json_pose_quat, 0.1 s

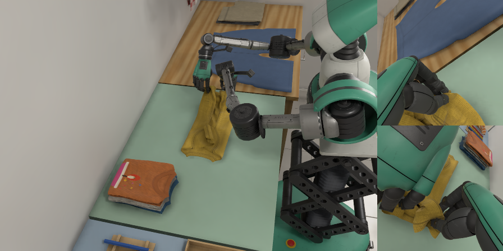R 551 -206 85, 0 0 -100, 0 100 0, 0, tips 17 39 124, 24 52 126, 2 47 126, -13 47 122, -27 49 110. L 434 -213 81, -1 0 -100, 0 100 0, 0, tips 14 -37 125, 20 -51 126, 4 -49 125, -13 -47 122, -27 -49 109. Base. Camera 267 1043 1067, 21 -70 -68, -97 -24 -6
{"right": {"position": [0.551, -0.206, 0.085], "rotation": [0.002, 0.000, 1.000, 0.000], "gripper": 0.000, "thumb": [0.017, 0.039, 0.124], "index": [0.024, 0.052, 0.126], "middle": [0.002, 0.047, 0.126], "ring": [-0.013, 0.047, 0.122], "little": [-0.027, 0.049, 0.110]}, "left": {"position": [0.434, -0.213, 0.081], "rotation": [0.003, -0.001, -1.000, 0.000], "gripper": 0.000, "thumb": [0.014, -0.037, 0.125], "index": [0.020, -0.051, 0.126], "middle": [0.004, -0.049, 0.125], "ring": [-0.013, -0.047, 0.122], "little": [-0.027, -0.049, 0.109]}, "base": [0.000, 0.000, 0.000]}

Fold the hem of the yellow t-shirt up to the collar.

{"right": {"position": [0.552, -0.187, 0.105], "thumb": [0.019, 0.069, 0.110], "index": [0.019, 0.035, 0.118], "middle": [0.005, 0.038, 0.121], "little": [-0.027, 0.050, 0.110]}, "left": {"position": [0.434, -0.194, 0.100], "rotation": [0.005, -0.002, -1.000, -0.001], "thumb": [0.019, -0.069, 0.110], "index": [0.019, -0.032, 0.117], "middle": [0.005, -0.042, 0.121]}}
